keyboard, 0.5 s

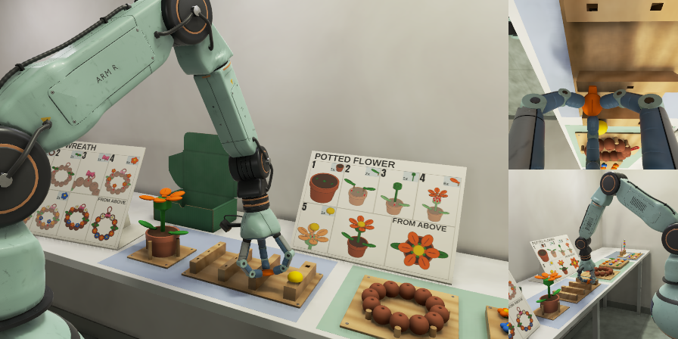R 43 420 843, 19 97 -11, 82 -10 56, 28, tips 0 -22 132, 17 9 132, -21 12 132. Base. Camera 457, 1 21 98, 100 -3 0

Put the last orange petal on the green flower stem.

> a2 r21 w1 i1 q1 j1 x15
